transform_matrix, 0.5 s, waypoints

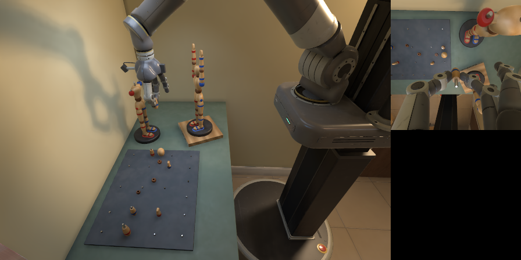R 633 -119 276, 0 -2 -100, -9 -100 2, 14, tips 0 -20 175, 30 95 176, 0 18 178, -30 95 176. Base. Camera 432 596 692, 4 -77 -63, -100 -2 -4
matrix: 0.996 -0.094 -0.002 0.633 -0.094 -0.995 -0.016 -0.119 0.000 0.016 -1.000 0.276; gripper: 0.014; thumb: 0.000 -0.020 0.175; index: 0.030 0.095 0.176; middle: 0.000 0.018 0.178; ring: -0.030 0.095 0.176
base: 0.000 0.000 0.000

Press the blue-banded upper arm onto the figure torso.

matrix: 0.966 0.260 -0.010 0.701 0.259 -0.965 -0.040 -0.223 -0.020 0.036 -0.999 0.343; gripper: 0.000; thumb: 0.000 0.001 0.166; index: 0.030 0.094 0.176; middle: 0.000 -0.016 0.161
